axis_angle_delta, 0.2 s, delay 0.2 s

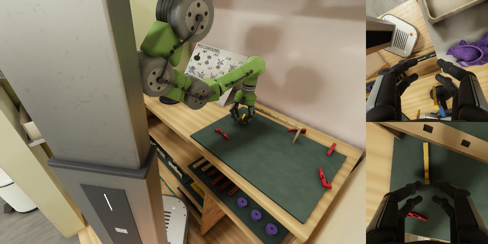R 313 -444 54, 0 1 -100, -39 -92 -1, 20, tips 18 -18 147, 18 18 146, -18 18 147, -18 -18 147. L 338 170 158, 3 -5 -100, 91 41 0, 39, tips 18 27 147, 18 -27 146, -18 -27 147, -18 27 146. Base. Camera -433 -276 558, 79 12 -60, 16 -99 0

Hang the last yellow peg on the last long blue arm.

right position: 0.1 -0.1 -0.8; rotation: -0.99 0.00 0.12 0.7; gripper: 2.0; thumb: 0.0 0.0 0.0; index: 0.0 0.0 0.0; middle: 0.0 0.0 0.0; ring: 0.0 0.0 0.0
left position: 0.0 0.0 0.0; rotation: 0.41 0.56 -0.72 0.1; gripper: 3.9; thumb: 0.0 0.1 -0.1; index: 0.0 0.0 0.0; middle: 0.0 0.0 0.0; ring: 0.0 0.0 0.0
base: 0.0 0.0 0.0
